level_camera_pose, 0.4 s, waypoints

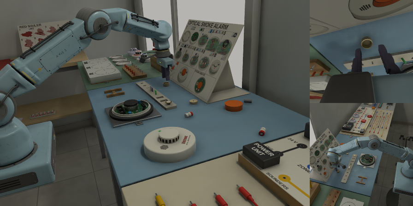R 12 337 1140, 0 100 0, 32 0 -95, 37. Base. Camera 384, -4 38 92, 100 9 0
R503584535500600500532500405037 B500500500

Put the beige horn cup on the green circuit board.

R503591535500600500532500405037
